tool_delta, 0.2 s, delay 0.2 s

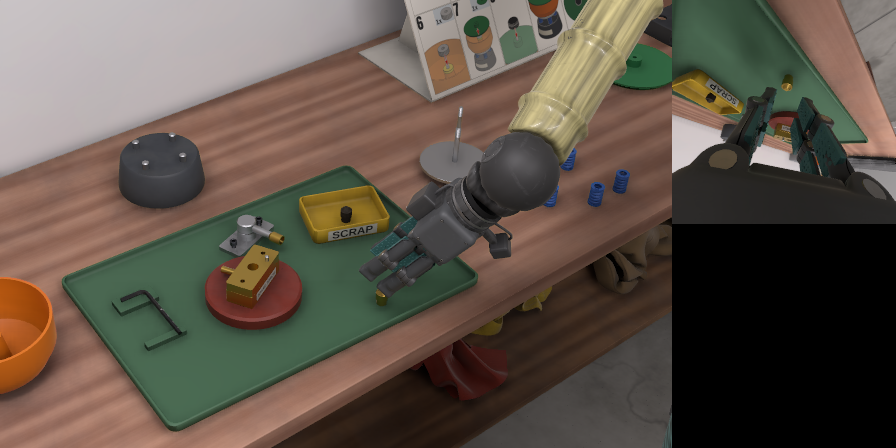R 92 884 1003, -57 80 21, -35 -1 -93, 31. Camera 957, 2 63 77, 100 -3 0

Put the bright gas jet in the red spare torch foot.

R501498519501500499495
